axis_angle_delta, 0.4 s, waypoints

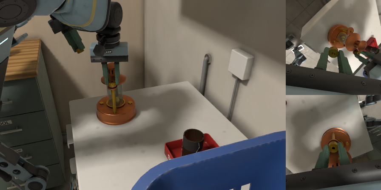R 490 4 175, 0 0 -100, -100 1 0, 22. L 368 139 240, 39 -15 -91, 70 -59 40, 24. Base. Camera 553 -681 537, 5 85 -52, 100 -6 -1

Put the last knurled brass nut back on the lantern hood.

right position: 0.0 0.1 0.0; rotation: 0.00 0.00 1.00 30.9; gripper: 3.7
left position: 0.1 0.0 0.0; rotation: 0.25 0.71 -0.66 0.2; gripper: 1.3
base: 0.0 0.0 0.0
